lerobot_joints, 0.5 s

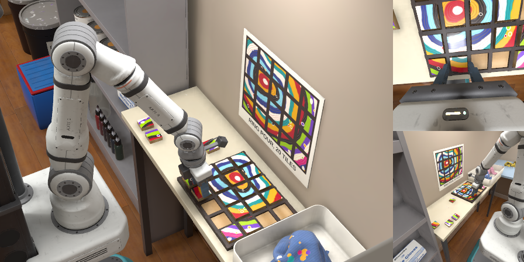R joints 26 4 140 8 28 -31, 380 -140 842, 16 -1 -99, -3 -100 0, 47. Torso joints 372. Camera -172 -1079 2057, 37 64 -68, 87 -50 0
{"j1.pos": 26.0, "j2.pos": 4.3, "j3.pos": 139.6, "j4.pos": 8.0, "j5.pos": 27.8, "j6.pos": -31.0, "grip.pos": 43, "t1.pos": 372.0}

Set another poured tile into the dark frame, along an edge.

{"j1.pos": 10.7, "j2.pos": 2.4, "j3.pos": 136.1, "j4.pos": -0.2, "j5.pos": 38.6, "j6.pos": 8.4, "grip.pos": 43, "t1.pos": 372.0}
